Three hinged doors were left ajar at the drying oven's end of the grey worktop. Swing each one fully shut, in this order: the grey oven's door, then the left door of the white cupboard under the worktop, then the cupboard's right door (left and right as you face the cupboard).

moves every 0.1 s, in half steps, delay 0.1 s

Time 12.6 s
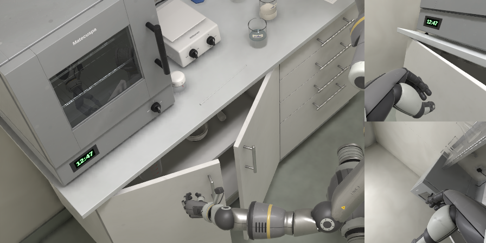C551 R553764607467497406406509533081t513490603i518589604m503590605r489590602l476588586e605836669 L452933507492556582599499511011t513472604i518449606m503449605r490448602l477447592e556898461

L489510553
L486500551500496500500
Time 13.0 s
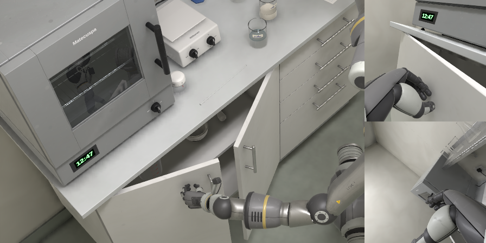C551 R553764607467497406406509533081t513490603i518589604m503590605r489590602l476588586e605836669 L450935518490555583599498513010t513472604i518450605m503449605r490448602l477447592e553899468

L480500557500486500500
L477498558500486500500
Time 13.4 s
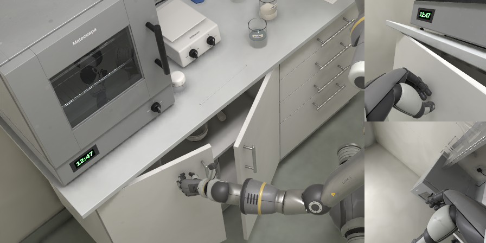C551 R553764607467497406406509533081t513490603i518589604m503590605r489590602l476588586e605836669 L446935530482555581597498523011t513472604i518449605m503449605r490448602l477447592e551899477

L470502554500484500500
L467500552500484500500
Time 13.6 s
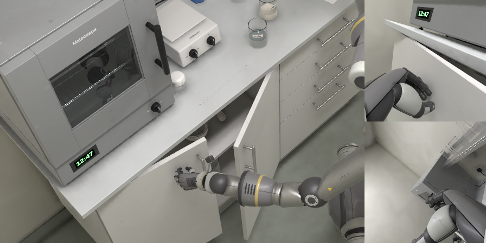C551 R553764607467497406406509533081t513490603i518589604m503590605r489590602l476588586e605836669 L443935536478555580596498528011t513472604i518449605m503449605r490448602l477447592e549898482

L468500551498486499500
L472500544498488499500
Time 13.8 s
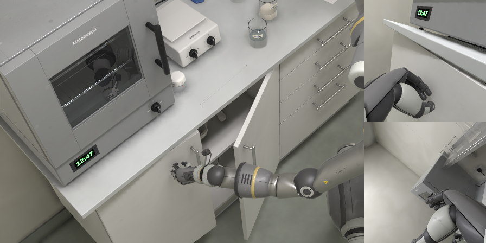C551 R553764607467497406406509533081t513490603i518589604m503590605r489590602l476588586e605836669 L439935542474555579594498533011t513472604i518449605m503449605r490448602l477447592e547896490

L475500537500490500500
L483500523500492500500
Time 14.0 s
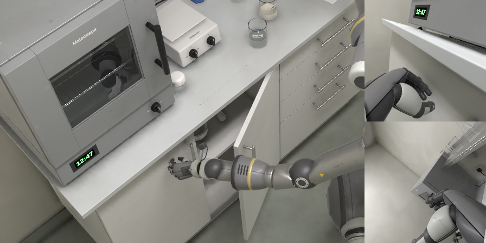C551 R553764607467497406406509533081t513490603i518589604m503590605r489590602l476588586e605836669 L436935546471556578593497537011t513472604i518449605m503449605r490448602l477447592e544892496

hold
hold
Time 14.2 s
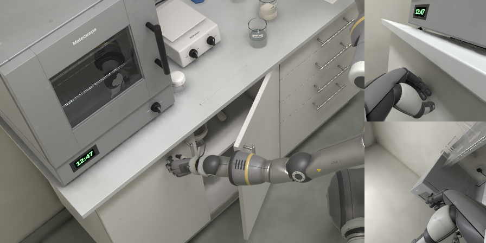C551 R553764607467497406406509533081t513490603i518589604m503590605r489590602l476588586e605836669 L435935548469556577592497539010t513472604i518450605m503449605r490448602l477447592e542889500

hold
L501502498e500504488
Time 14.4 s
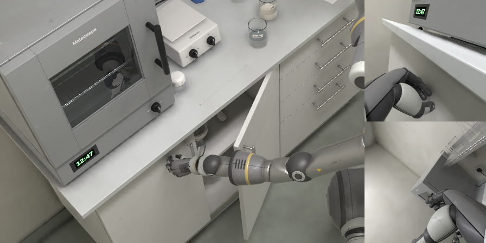C551 R553764607467497406406509533081t513490603i518589604m503590605r489590602l476588586e605836669 L435935548469556577592497539010t513472604i518450605m503449605r490448602l477447592e542889500

L516512484500502500500i500498500e517526473
L532524467e536546458
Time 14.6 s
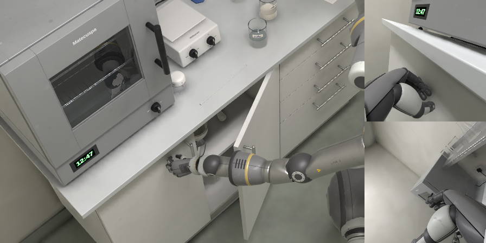C551 R553764607467497406406509533081t513490603i518589604m503590605r489590602l476588586e605836669 L435935548469556577592498539011t513472604i518449605m503449605r490448602l477447592e542889500

L548532458502504501500e550556450
L554530459i500501500e556554448
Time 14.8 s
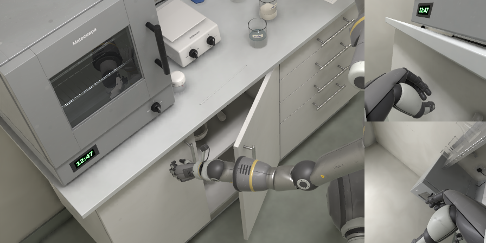C551 R553764607467497406406509533081t513490603i518589604m503590605r489590602l476588586e605836669 L439938544469556577592498538011t513472604i518448605m503449605r490448602l477447592e545894495

L562532461501504503500i500501500e563552448
L568530464501506503500e566548447
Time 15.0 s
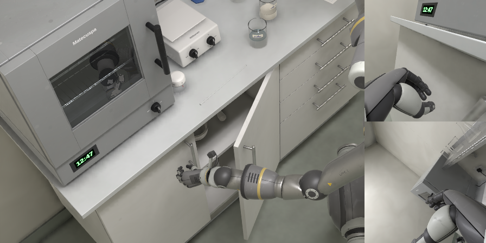C551 R553764607467497406406509533081t513490603i518589604m503590605r489590602l476588586e605836669 L445941539470555578593498537011t513472604i518449605m503449605r490448602l477447592e551900490

L574528465e570546447
L578524470501506503500e574540449
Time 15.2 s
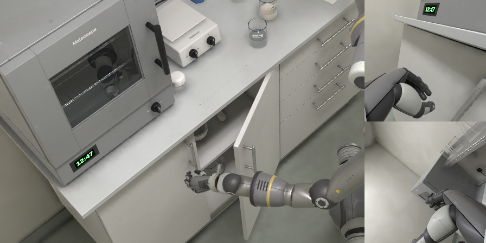C551 R553764607467497406406509533081t513490603i518589604m503590605r489590602l476588586e605836669 L453945536471555579594499535011t513472604i518449605m503449605r490448602l477447592e558905484

L588522477501508503500e579536452
L594518483501508503500e582530454
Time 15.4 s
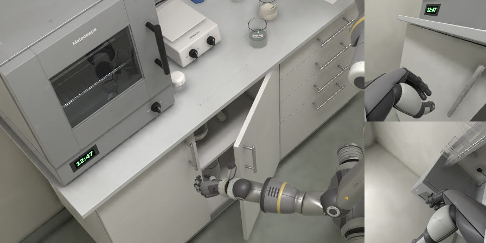C551 R553764607467497406406509533081t513490603i518589604m503590605r489590602l476588586e605836669 L461947532472554579594500533011t513472604i518449605m503449605r490448602l477447592e566910479

L600514489499508502500e588526457
L604510493498508504500e590520460
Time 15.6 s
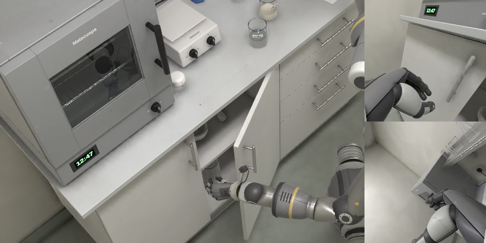C551 R553764607467497406406509533081t513490603i518589604m503590605r489590602l476588586e605836669 L472949531474554580595500531011t513472604i518449605m503449605r490448602l477447592e575913474

L606506501499510506500e592514466
L608502511499510506500e589508471
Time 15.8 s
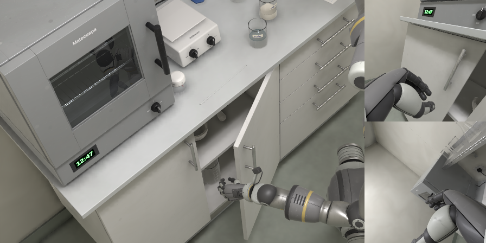C551 R553764607467497406406509533081t513490603i518589604m503590605r489590602l476588586e605836669 L483950530476555580596502528011t513472604i518449605m503449605r490448602l477447592e585916470

L608500520499512506500e587506479
L605498525497512505500e583502486
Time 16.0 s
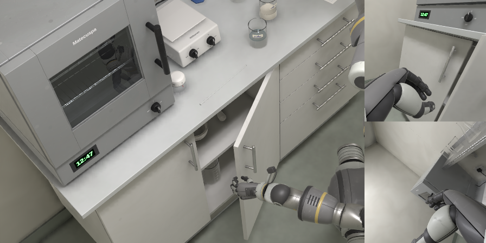C551 R553764607467497406406509533081t513490603i518589604m503590605r489590602l476588586e605836669 L495950531477555581597505524011t513472604i518449605m503449605r490448602l477447592e594917467

L602492535497512505500e578500495
L599488545499512506500e573498504
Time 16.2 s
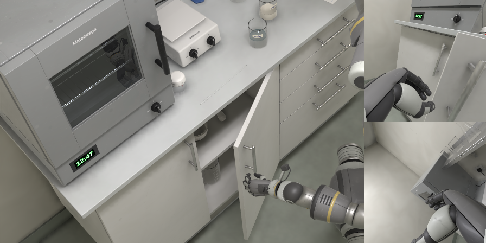C551 R553764607467497406406509533081t513490603i518589604m503590605r489590602l476588586e605836669 L506949534480555581598507520011t513472604i518449605m503449605r490448602l477447592e604917466

L592486557498514508500
L583484566498514508500
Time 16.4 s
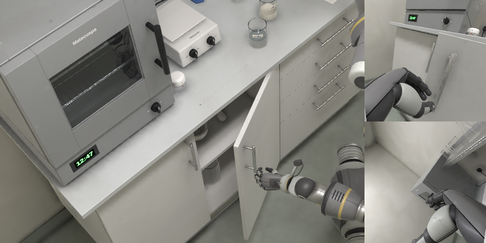C551 R553764607467497406406509533081t513490603i518589604m503590605r489590602l476588586e605836669 L517948539482555581598509515011t513472604i518449605m503449605r490448602l477447592e612917466

L569482579498514508500
L553480591495516509500
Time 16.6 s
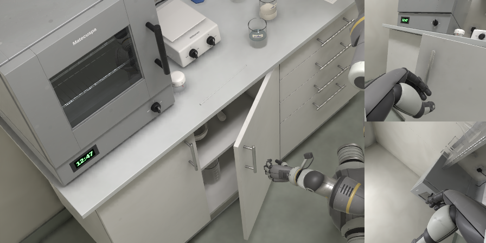C551 R553764607467497406406509533081t513490603i518589604m503590605r489590602l476588586e605836669 L525946547485556582599512510011t513472604i518449605m503449605r490448602l477447592e618917468

L526480599495516509500
L502484601497516510500
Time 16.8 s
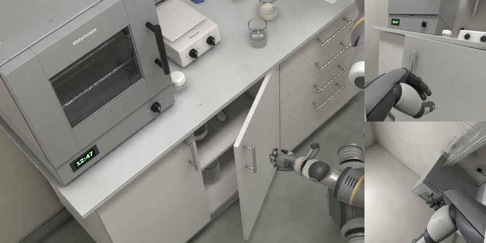C551 R553764607467497406406509533081t513490603i518589604m503590605r489590602l476588586e605836669 L531944557487557581599516504011t513472604i518449605m503449605r490448602l477447592e621917473

L479486593497514510500
L465490581495514509500
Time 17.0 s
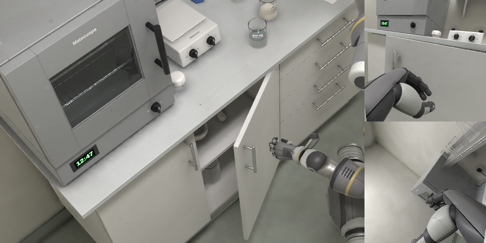C551 R553764607467497406406509533081t513490603i518589604m503590605r489590602l476588586e605836669 L530942568490557582598520498011t513472604i518449605m503449605r490448602l477447592e619919480

L458494564496512507500
L456498547497508505500
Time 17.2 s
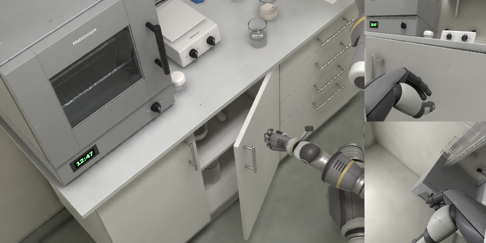C551 R553764607467497406406509533081t513490603i518589604m503590605r489590602l476588586e605836669 L526941576492558581597523493011t513472604i518449605m503449605r490448602l477447592e612920485

L455498532
L455498523500502500500
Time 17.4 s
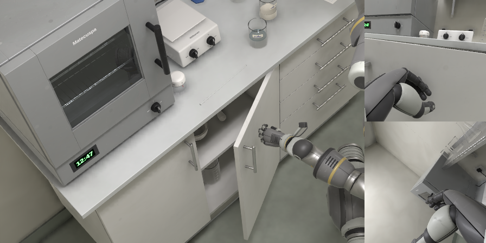C551 R553764607467497406406509533081t513490603i518589604m503590605r489590602l476588586e605836669 L521941580493559581597524491011t513472604i518449605m503449605r490448602l477447592e606920489

L454500518500502500500
L453500520500504500500
